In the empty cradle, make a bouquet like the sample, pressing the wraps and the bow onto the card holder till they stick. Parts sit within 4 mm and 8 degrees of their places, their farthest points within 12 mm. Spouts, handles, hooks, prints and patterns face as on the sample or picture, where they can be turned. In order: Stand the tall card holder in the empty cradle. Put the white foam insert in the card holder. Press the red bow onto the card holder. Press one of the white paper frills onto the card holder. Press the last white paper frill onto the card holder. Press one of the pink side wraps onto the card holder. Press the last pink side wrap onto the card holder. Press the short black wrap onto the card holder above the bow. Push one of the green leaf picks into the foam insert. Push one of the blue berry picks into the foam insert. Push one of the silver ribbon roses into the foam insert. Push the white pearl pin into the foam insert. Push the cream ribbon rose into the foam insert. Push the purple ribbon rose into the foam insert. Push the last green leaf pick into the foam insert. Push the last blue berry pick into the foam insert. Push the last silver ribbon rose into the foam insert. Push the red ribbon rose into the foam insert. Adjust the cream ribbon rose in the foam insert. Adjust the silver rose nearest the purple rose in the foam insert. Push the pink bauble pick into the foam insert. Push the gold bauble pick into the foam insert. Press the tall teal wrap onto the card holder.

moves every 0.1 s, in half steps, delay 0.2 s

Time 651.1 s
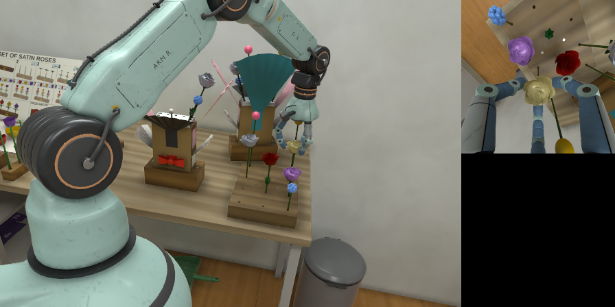C529 R558609469500600499469501595044t500471647i527515647m474515647e498509420

Rt500502500i498499500m502499500
hold
Rt500504501
Rt500499499i499499499m500500499
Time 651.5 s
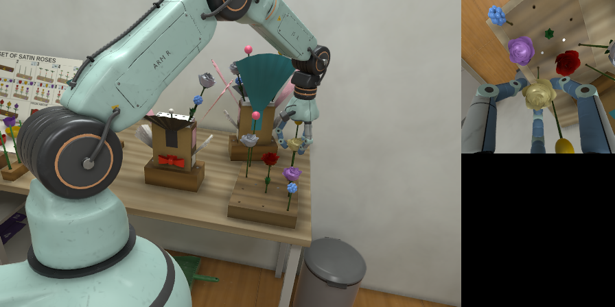C529 R558609469500600499469501595041t500472646i525515646m475514646e498509420

Rt500499499
hold
R500492500m501500500
R500480500
R500462500
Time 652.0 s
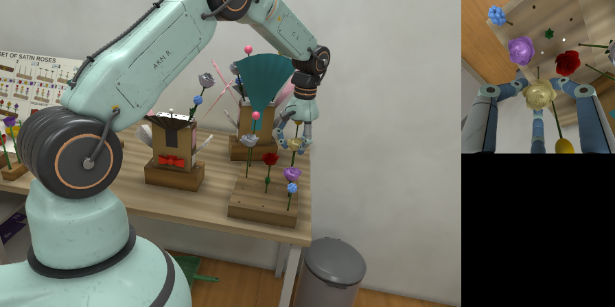C529 R558609469500600499469501595040t500472646i524514646m475514646e498509420

R500446500
R496432504
R487422509
R474414511499500503500
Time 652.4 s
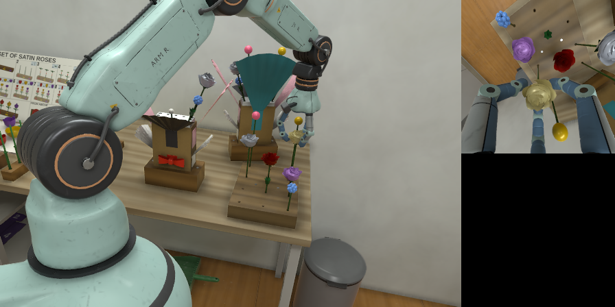C529 R558603469500600499469501595040t500472646i524514646m476514647e496506419

R466404513
R462400513
R456402511498498501500
R453404508
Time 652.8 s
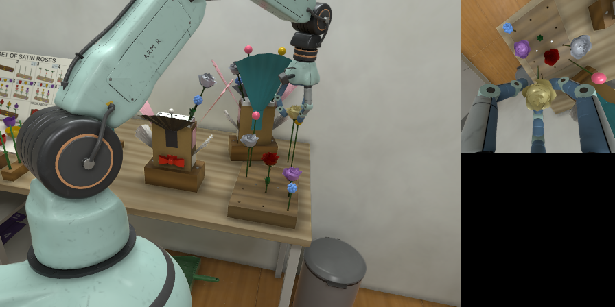C529 R553582472500600499469501595040t500472646i524514646m476514647e490499416

R452404507
R447406502499500503500
R444408499
R441410499496500502500
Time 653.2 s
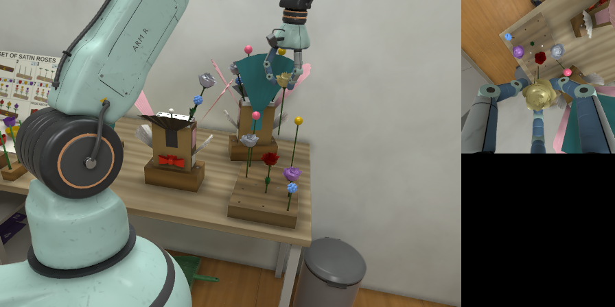C529 R543561474500600498468501595040t500472646i524514646m476514647e482492413

R438414498
R434416493
R430418491498500501500
R427422490496500502500
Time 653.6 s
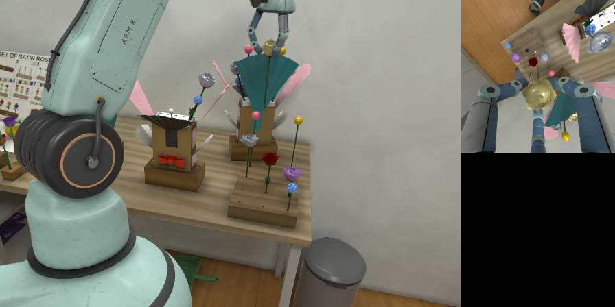C529 R530541473499600497468503595040t500472646i524514646m476514646e475486409

R422428492496500502500
R418440497496502502500
R411452502496502502500
R412472511496500500500
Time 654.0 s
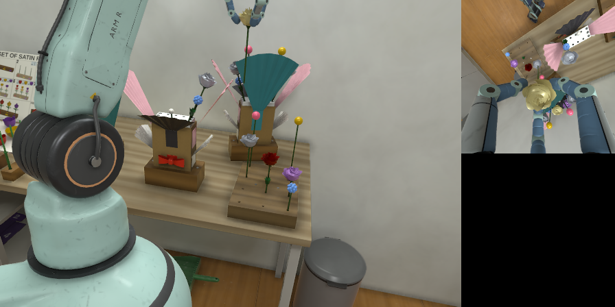C529 R514524471499600495468504595040t500472646i524514646m476514646e466482405

R417496522496500500500
R422524533495500503500
R427548542
R433568545496500502500
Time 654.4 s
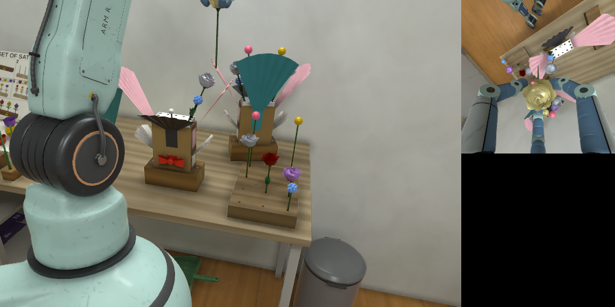C529 R495517474500600492469507595040t500472646i524514646m476514646e459479404

R441580543496500502500
R449586537
R455586530498500501500
R463578521
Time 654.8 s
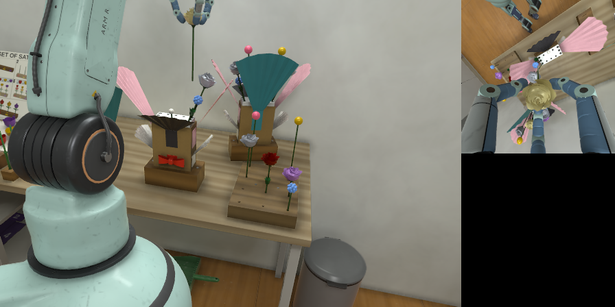C529 R482529482499599489469510595039t500472646i524514646m476514646e455481408

R475564513
R485546505
R494530501
R497520499
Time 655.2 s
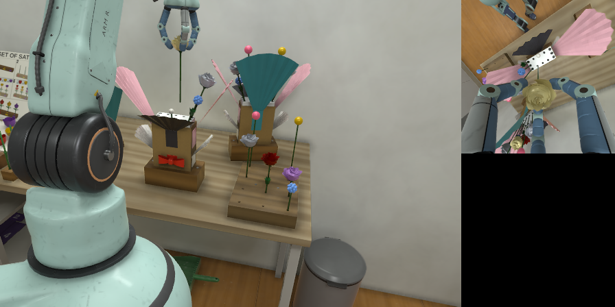C529 R473547487499599488469511594039t500472646i524514646m476514646e452483411

R497510499
hold
R500500500
hold
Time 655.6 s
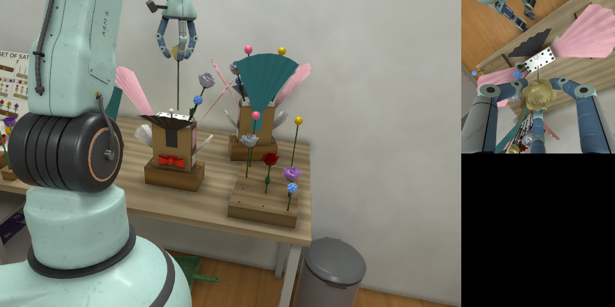C529 R471553488498599488469511594039t500472646i524514646m476514646e452483411

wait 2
R496510509499500503500
R493520517497498504500
R496516513
R500506504
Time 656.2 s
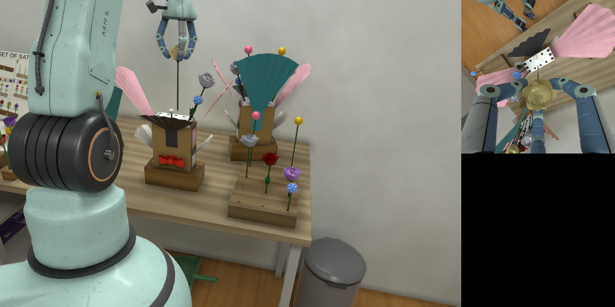C529 R471554488498599488469511594039t500472646i524514646m476514646e452483412

R499502498
R499506498
R500510500
R502512499
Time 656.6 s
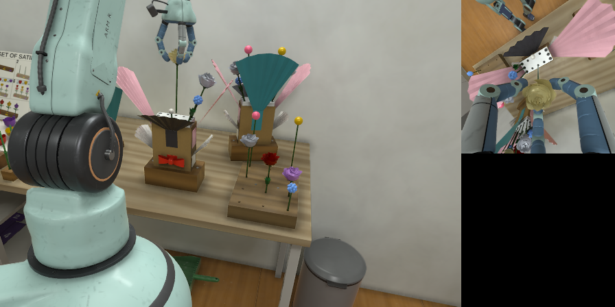C529 R470556490497599487468512594039t500472646i524514646m476514646e452485414

R501512497
R499512498
Rt500501500
R500502500
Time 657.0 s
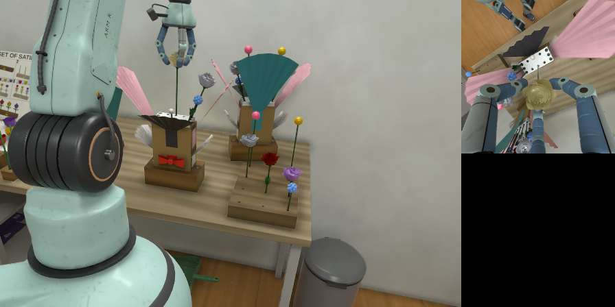C529 R470559490497599487468512594039t500472646i524514646m476514646e452485414

hold
Rt500504500i497498500m504497500
Rt500504500
Rt500492500i507504500m493504500
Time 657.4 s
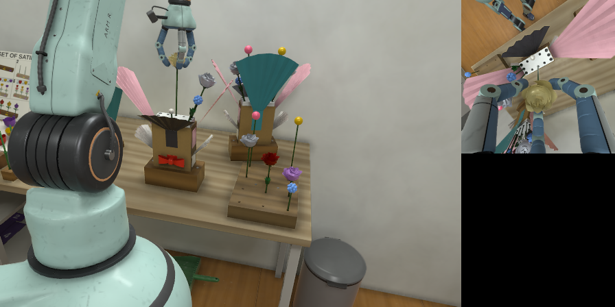C529 R470559490497599487468511594038t500473646i524514646m476514646e452485414

Rt500489500i508505501m491505500
Rt500490500i508505501m491505500
Rt500497500i503502500m496502500
Rm499500500
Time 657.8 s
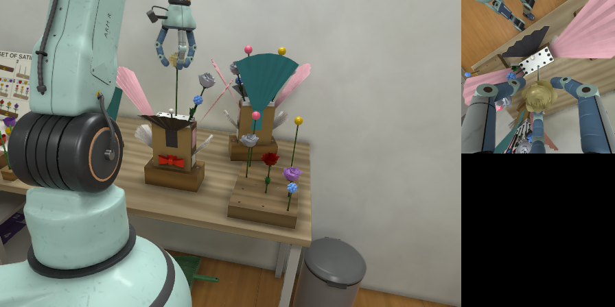C529 R470559490497599487468511594050t500466647i529517647m472516647e452485414

Rm501500500
hold
R500498500m501500500
R500496500
R501492502
R501488502
R501486502
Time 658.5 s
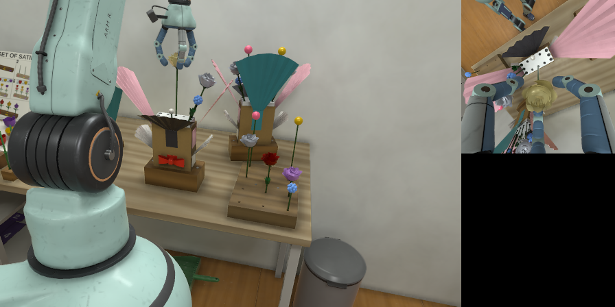C529 R470559490497599487468512594053t500465647i530518646m470518647e452485414

R500488500
R500492500
R499494503
R499496503
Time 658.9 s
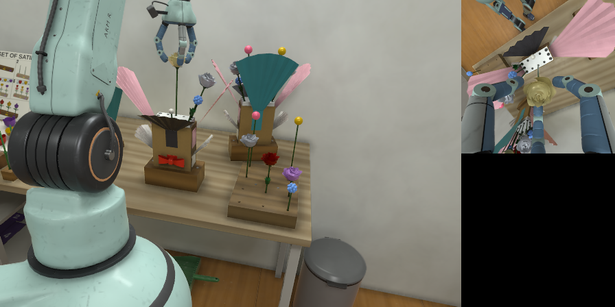C529 R470556490497599487468511594053t500465647i530518646m470518647e452485414

R500498500
hold
hold
hold
R500496500
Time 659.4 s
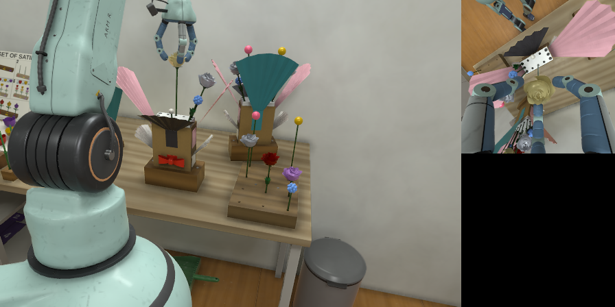C529 R470555490497599487468512594053t500465647i530518646m470518647e452485414

R501492502
R501486502
R501484502
R501484502
R499488503
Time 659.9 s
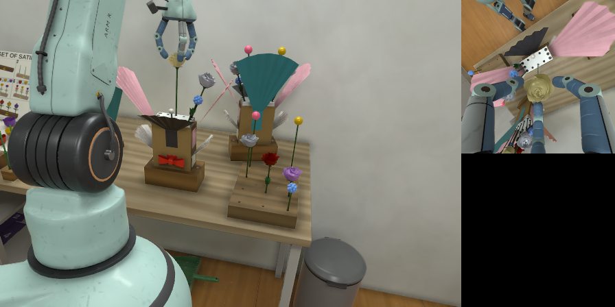C529 R470554490497599487468511594053t500465647i530518646m470518647e452485414

hold
hold
hold
Rt500512500i490494500m510494500
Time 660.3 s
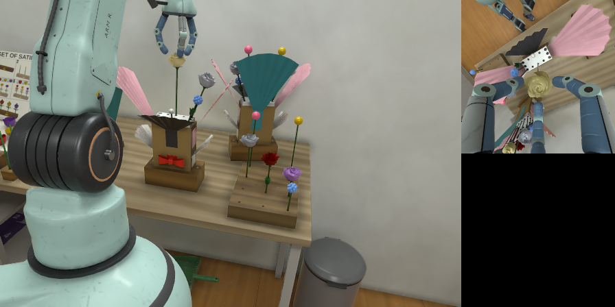C529 R470551491497599487468512594053t500465647i530518646m470518647e453485414

hold
Rt500502499i498499499m503498499
Rt500505498i493496498m507496497
Rt500502499i498499499m502499499
Rt500507499i494496498m506496498
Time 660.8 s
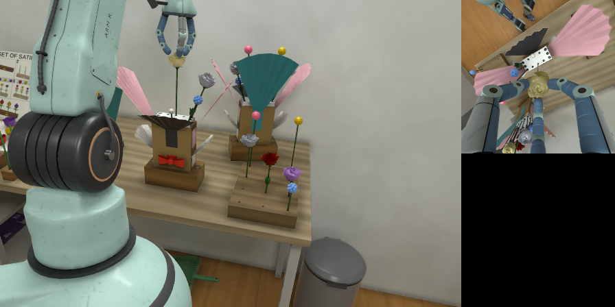C529 R470551491497599487468512594035t500475647i523513646m478513647e453485414

Rt500507498i492495497m508495497
Rt500507498i491495497m509495497
Rt500497502i502502503m497502503
Ri506503504
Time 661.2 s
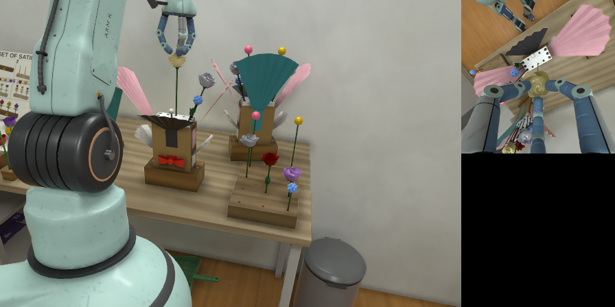C529 R470551491497599487468512594023t500480645i518510644m483510644e453485414

Ri507504504m492505504
Ri503501501m497502501
hold
hold
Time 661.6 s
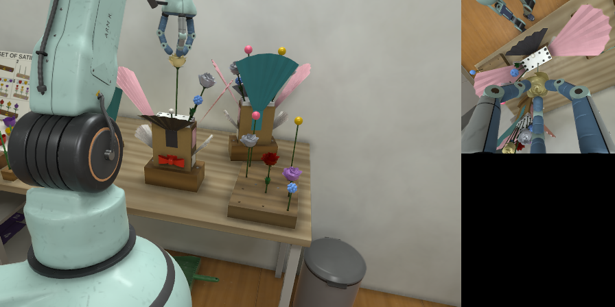C529 R470551491497599487468512594028t500478647i519511647m481511647e453485414

R500502500
R501506497
R501512497
R499520498
R499528498i499500500
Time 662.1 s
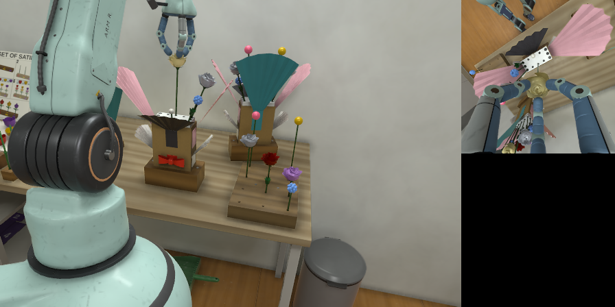C529 R470552490497599487468511594030t500477647i520511647m480512647e452485414

R498530496
R500530496
R501528497i499500499m501500499
R499524498
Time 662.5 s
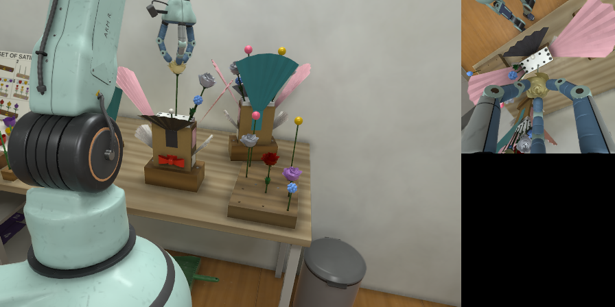C529 R470557490497599487468511594030t500477647i520512647m480512647e452485414

R499516498500498500500
R499510498500496500500
R500508500501496502500i499499500
R500508500501496502500
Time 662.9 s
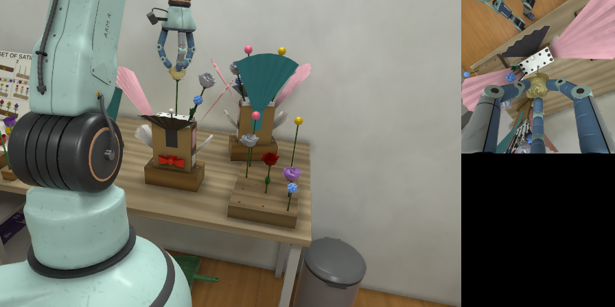C529 R470561489497599487467511594030t500477647i520512646m480512646e452485414

hold
R500506500500498500500
R500506500i499499500m501500501
hold
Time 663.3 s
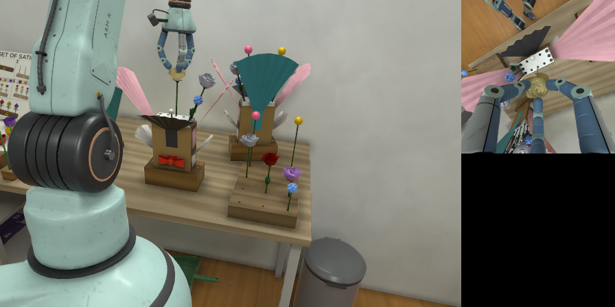C529 R470561489497599487465511593030t500477647i520512646m480512646e452485414

hold
hold
hold
R501490502t500487499i510506500m490506500
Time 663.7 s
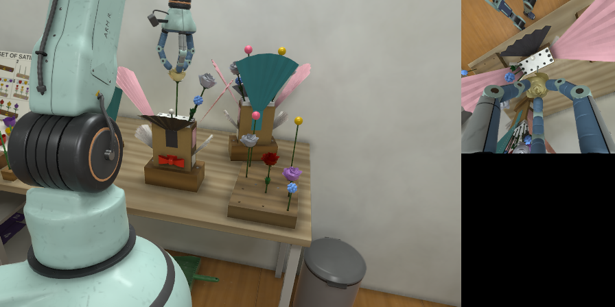C529 R470561489497599487464511593030t500477647i520511646m480512647e452485414

R502476504t500481499i515509500m485509500
R504464504t500485500i513508500m487507500
R511458499500498500500t500495500i506504500m494503499
R533466490500494500500
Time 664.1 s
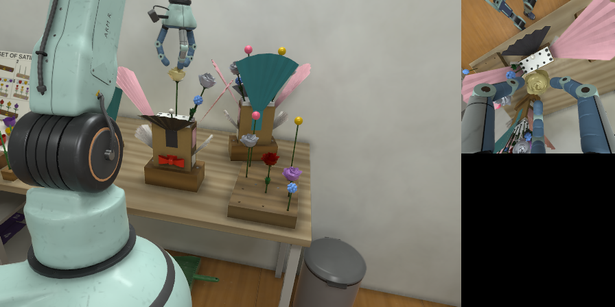C529 R470558490497599487464511593054t500463646i530517647m470517647e452485414

R558482477503492501500t500502500
R578498463503488501500
R589506450503486501500
R593510444504484500500
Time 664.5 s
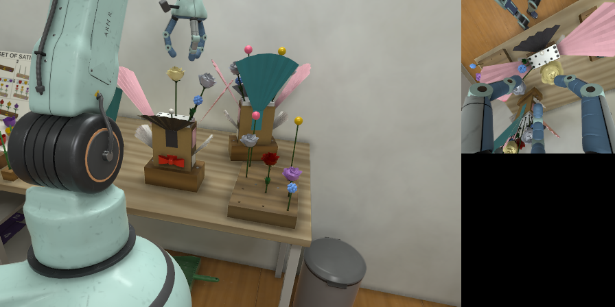C529 R479552487497599489460509591060t500462646i533519647m467519646e454483412

R592512438505482497500
R587516438504482498500
R589520441504482498500
R589532450504482500500
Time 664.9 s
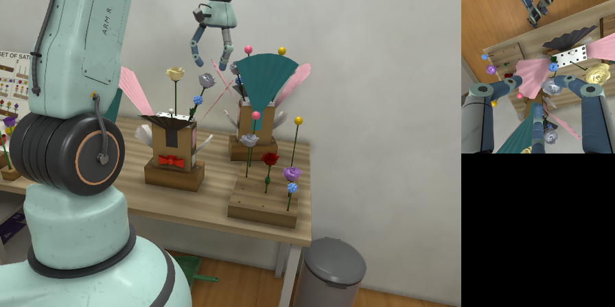C529 R499555474498600492449506586060t500462646i533519647m467519646e459480405

R591546458504482500500
R587558469504484498500
R583568478504486498500
R580576484504488498500
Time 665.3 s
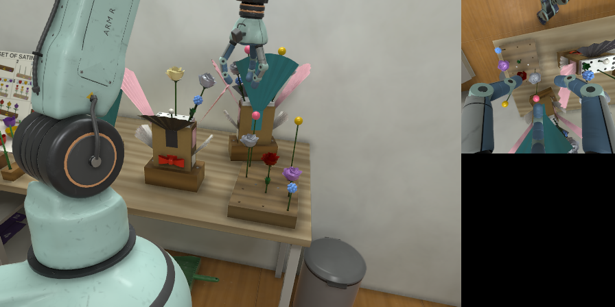C529 R519563464498600495438502578060t500462646i533519647m467519646e464480402

R576578486503490496500
R572582483503490496500
R567584482504492498500
R562586482502494499500
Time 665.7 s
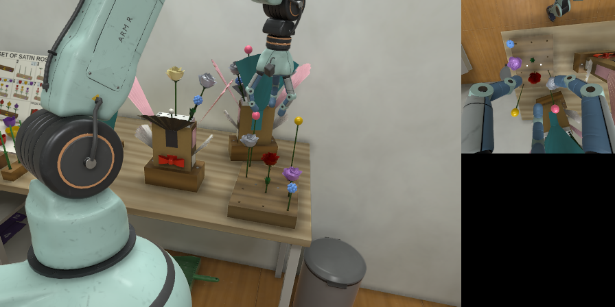C529 R536579460499600497431501572060t500462646i533519647m467519646e475485406

R557588480501494497500
R550586479501494497500
R542582481501496497500
R527570486502498499500
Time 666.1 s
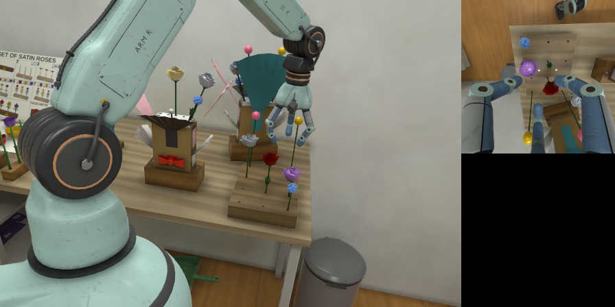C529 R548596456499600498427500569060t500462646i533519647m467519646e487493411

R512560492502498499500
R504554496
R502552499
R501540502
